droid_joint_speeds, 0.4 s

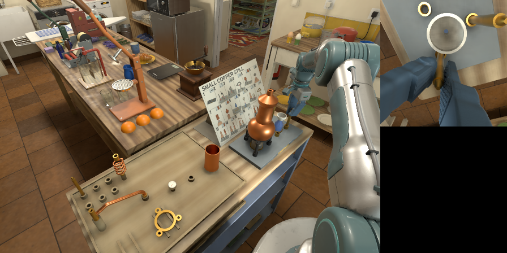R joints 65 69 50 0 62 68, 349 -672 117, 0 0 -100, 74 -67 -1, 11. Torso joints 312. Base. Camera 148 234 738, 52 -55 -66, -74 -67 -3

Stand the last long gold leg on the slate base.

[0.00, -0.01, 0.01, 0.00, -0.01, 0.00, 0.71, 0.000, 0.000, 0.000, 0.000]
